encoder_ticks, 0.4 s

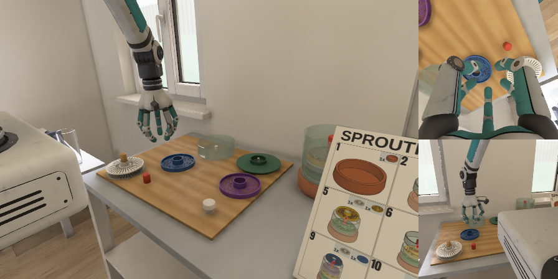R joints -30 39 101 -1 40 -60, 535 269 157, 0 -1 -100, 0 100 -1, 51, tips 0 -34 146, 32 -10 146, 20 27 147, -20 27 147, -31 -10 146. Torso joints 734. Base. Camera 81 -386 434, 67 64 -36, 67 -74 -6
1710,2489,3194,2040,2508,1369,51,0,-34,146,32,-10,146,20,27,147,-20,27,147,-31,-10,146,734,0,0,2048

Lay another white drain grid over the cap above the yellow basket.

1593,2536,3164,2045,2490,1481,51,0,-33,146,31,-10,146,20,27,147,-20,27,146,-32,-10,146,734,0,0,2048
